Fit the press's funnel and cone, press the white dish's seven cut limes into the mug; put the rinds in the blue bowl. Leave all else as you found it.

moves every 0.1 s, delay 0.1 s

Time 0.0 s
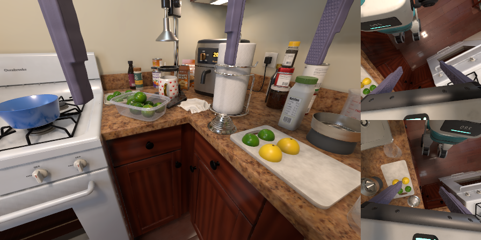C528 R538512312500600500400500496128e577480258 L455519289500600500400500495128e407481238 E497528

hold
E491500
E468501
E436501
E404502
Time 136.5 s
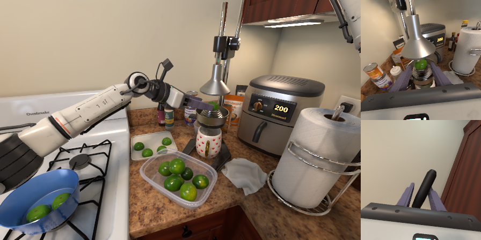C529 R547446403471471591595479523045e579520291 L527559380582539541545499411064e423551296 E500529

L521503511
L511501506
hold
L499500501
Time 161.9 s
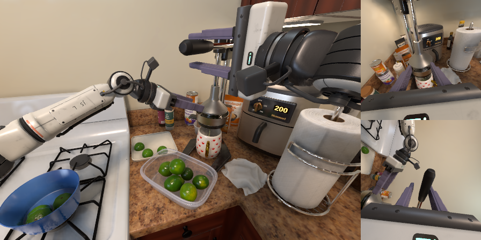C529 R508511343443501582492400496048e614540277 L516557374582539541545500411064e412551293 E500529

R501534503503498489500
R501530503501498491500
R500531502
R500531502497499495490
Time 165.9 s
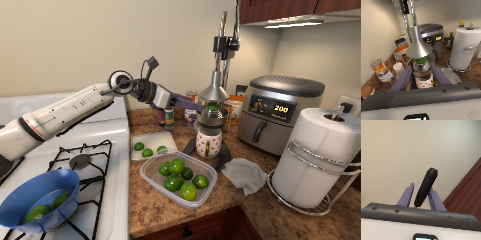C529 R530450380464479591584451523045e588524289 L516557374582539542545500411064e412551293 E500529

R529490542500500516500 L512502506
R529493541501500516500 L524504513
R526498535500501513500 L534506517
R520500526500501510500 L535507517501500500500
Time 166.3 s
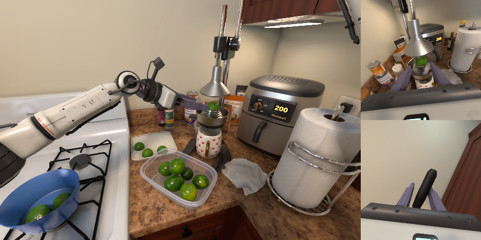C529 R545445400470472591594475523045e579520291 L523558378582539541545499411064e423550296 E500529

R510499513501501506500 L529505514
R503498503 L521503511
L512502506
hold
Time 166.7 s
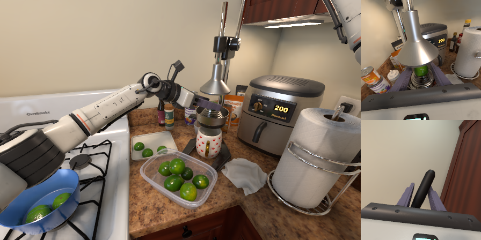C529 R548445405472469591596482523045e577519291 L534560384582539541545500410064e434550298 E500529

hold
hold
hold
L500500500500500500497
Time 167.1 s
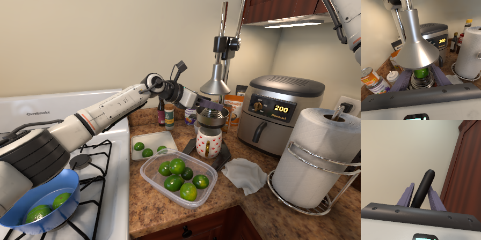C529 R549445405473469591596482522045e577519291 L535560384582539541545500411064e435550298 E500529

hold
hold
hold
L500500500500500500497
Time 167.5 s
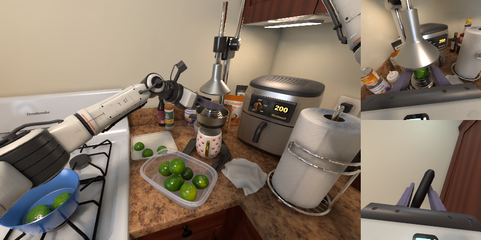C529 R549445405473469591596482522045e577519291 L535560384582539541545500411061e435550298 E500529

hold
L500500500500500500497
hold
L500500500500500500497
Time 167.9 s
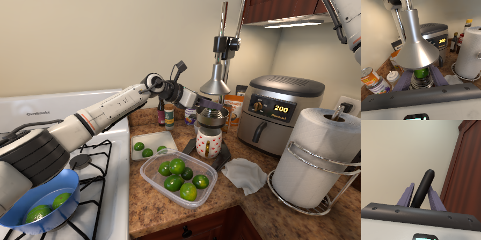C529 R549445405473469591596482522045e577519291 L535560384582539541545500411055e435550298 E500529

hold
L500500500500500500497
hold
L500500500500500500497
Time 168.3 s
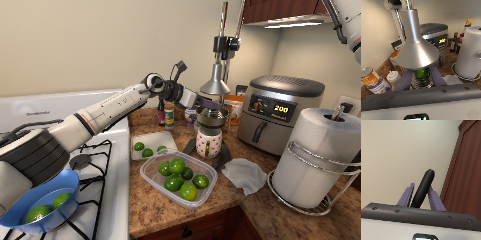C529 R549445405473469591596482522045e577519291 L535560384582539541545500411049e435550298 E500529

hold
L498499499
L490493495
L479487490
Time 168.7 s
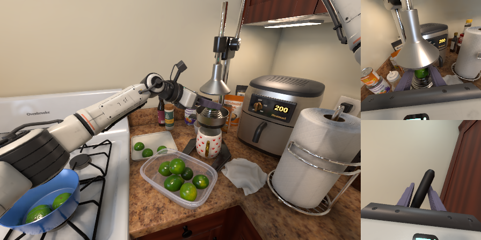C529 R549445405473469591596482522045e577519291 L535560384582539541545500411048e435550298 E500529

L466488483
L457493478e448498488
L453499476498498501500e446496483
L453503475497497503500
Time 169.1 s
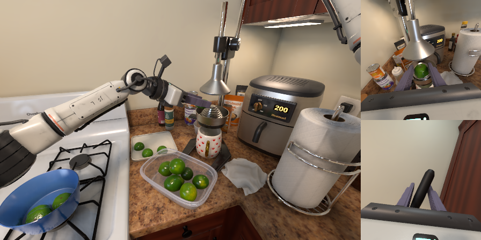C529 R549445405473469591596482522045e577519291 L521556377582539542545501411048e418549295 E500529

L453507474497496504500
L453509474496495504500
L454512474496495505500
L454513474496495505500
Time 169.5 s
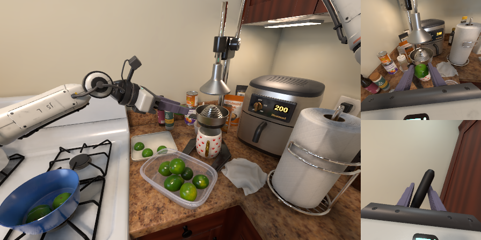C529 R549445405473469591596482522045e577519291 L500558366577545546552499414048e396547284 E500529

L454513474496496504500
L454513474497496504500
L455513473497496504500
L455512473496496503500
